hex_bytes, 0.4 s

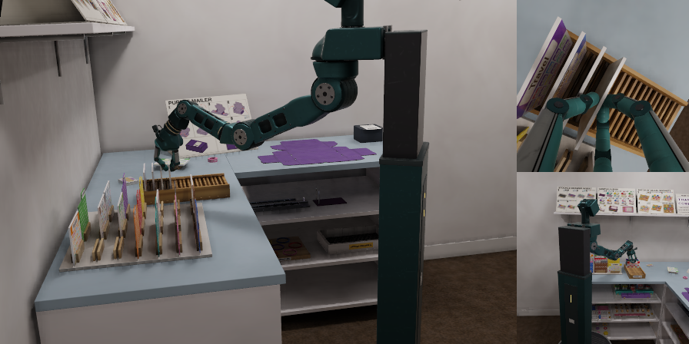R -340 488 1951, -8 94 34, 98 2 18, 4, tips 0 -15 153, 7 4 152, -7 4 151. Base. Camera 603, -1 26 97, 100 4 0

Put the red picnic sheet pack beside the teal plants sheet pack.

85D7F26E6800800800D0E8007607FA8BB86980275985C809800800800
